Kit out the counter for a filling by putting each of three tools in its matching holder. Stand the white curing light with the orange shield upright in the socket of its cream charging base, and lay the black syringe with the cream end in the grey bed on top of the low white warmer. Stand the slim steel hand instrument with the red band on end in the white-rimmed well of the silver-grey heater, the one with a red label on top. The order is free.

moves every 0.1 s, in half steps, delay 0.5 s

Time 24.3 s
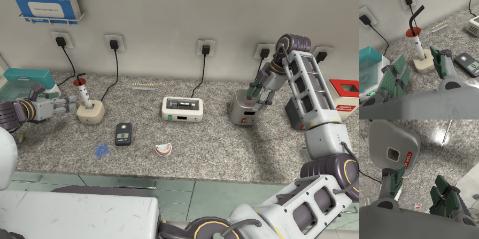C550 R580637394480598497511500401070e591607298 L395635384521553582597500476060e300591280

R560564482499494506500
R544556484501496504500
R532542488501496504500
R517522493
R503506495
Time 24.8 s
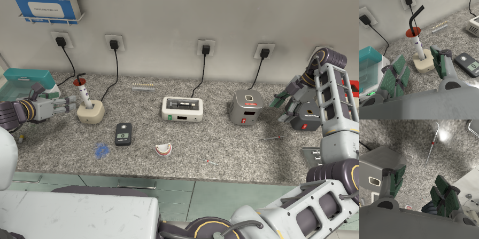C550 R605646388471596495517500401070e592606295 L395635384521553582597500476060e300591280

hold
hold
R498494498
R500508498500500498460
R498530500501500494460
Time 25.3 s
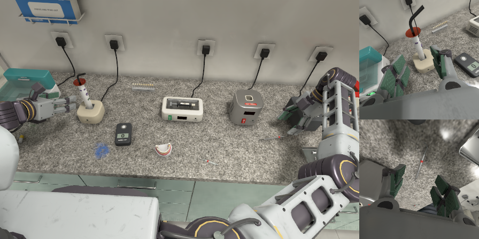C550 R617659385466594493521501402070e590609299 L395635384521553582597500476060e300591280

R498550500501500492460
R498562498501500494470
R498558498501500496500
R498542498
R497522496
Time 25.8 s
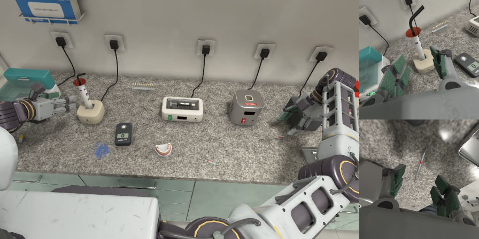C550 R617660385467594493521500402069e590609299 L395635384521553582597500476060e300591280

R497508496
hold
hold
R500494498500500498472
hold
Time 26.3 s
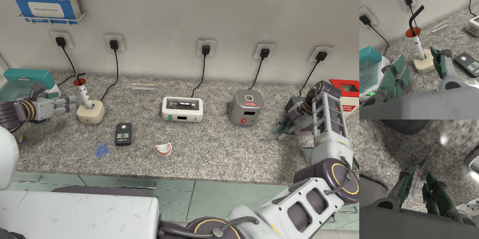C550 R617675386471596493521500402028e589614299 L395635384521553582597500476060e300591280

hold
R497496496
hold
hold
hold
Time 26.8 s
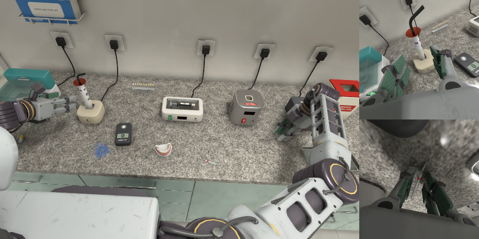C550 R617677386472596493521499402021e589614299 L395635384521553582597500476060e300591280

hold
hold
hold
R493494497
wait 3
R498470498
R496444499502500500500
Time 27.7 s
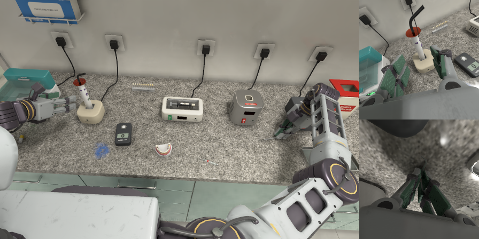C550 R617677385472596493521499402007e589614299 L395635384521553582597500476060e300591280

R486426502505496493500
R474422504508492486500
R467426508513490480500
R459438511516488475500
R453446512518486473500
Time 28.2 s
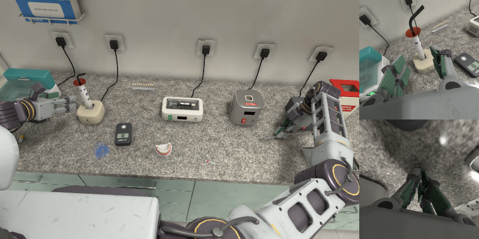C550 R617673386472596493521500402007e590614298 L395635384521553582597500476060e300591280

R453448512517484471500
R455448512515486471500
R453446512515486471500
R455448512516486473500
R453448512518486473500
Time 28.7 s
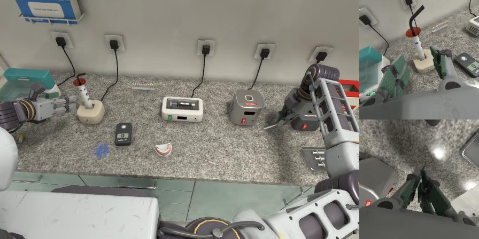C550 R609655388490599503530505405007e595608288 L395635384521553582597500476060e300591280

R454448514517486471500
R452452514515486471500
R450456515516486473500
R448458515518486473500
R446458515517486471500
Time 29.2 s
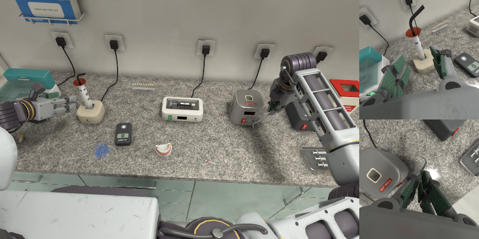C550 R597642391516597518545509411007e598604282 L395635384521553582597500476060e300591280

R444462516517486471500
R442466518517486471500
R442468518517486471500
R442468518515486471500
R446470517514486473500
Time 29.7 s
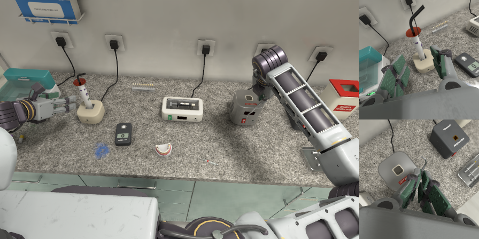C550 R583630396537585537559509419007e598603283 L395635384521553582597500476060e300591280

R456476514513488480500
R471484507510492486500
R484490501505496491500
hold
R500496498
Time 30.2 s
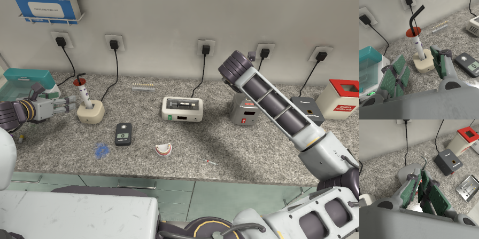C550 R568622401552566554570503429007e596605289 L395635384521553582597500476060e300591280

hold
hold
hold
R502498498
R504500497
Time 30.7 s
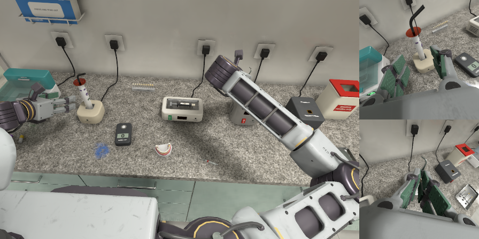C550 R562619403556557560574499433007e594606292 L395635384521553582597500476060e300591280

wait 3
R509498505507500495500
R523500514514500489500
R534502521519500482500
R539504524521500480500
R525502518518500485500e503494495
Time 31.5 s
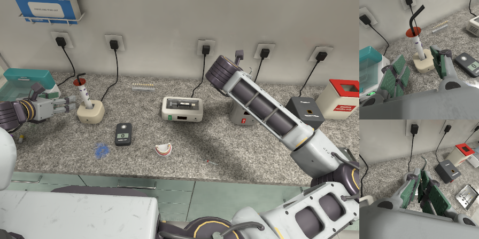C550 R563620403555557560574499433007e594606292 L395635384521553582597500476060e300591280

R510498508511498492500e504476499
R505494503505498495500e504474499
R508496501504500497500e502474502
R508498501504500497500e501474504
R505500503505498495500e499466508
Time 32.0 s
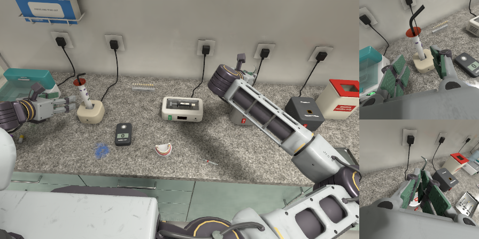C550 R569621407561543566573500432007e595607290 L395635384521553582597500476060e300591280

R503498506e498464511
R507496505506500497500e500462510
R511494502506500497500e497460507 Le503496506
R510508498503500495500e495462507
R508518499e492464514
